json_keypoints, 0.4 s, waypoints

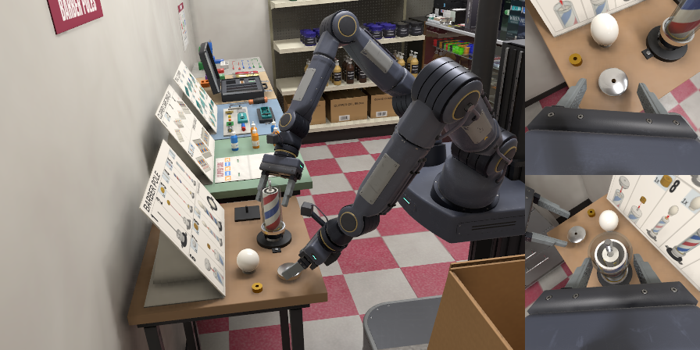R 555 54 926, 40 57 -72, 83 -56 1, 69. L 520 243 846, 56 -41 -72, -58 -82 1, 86. Base. Camera 628 1132 1504, -4 -91 -42, -99 9 -8
{"right": {"points": [507.6, -14.8, 1011.6, 518.2, 79.3, 925.4, 592.0, 29.0, 925.9]}, "left": {"points": [452.7, 291.6, 932.5, 489.6, 199.7, 846.4, 551.1, 286.2, 845.8]}, "base": [0.0, 0.0, 0.000]}

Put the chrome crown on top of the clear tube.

{"right": {"points": [486.2, -54.2, 1054.6, 495.2, 40.7, 968.2, 571.5, -11.2, 968.5]}, "left": {"points": [469.1, 276.3, 909.0, 516.6, 198.9, 822.8, 557.4, 257.3, 822.4]}}
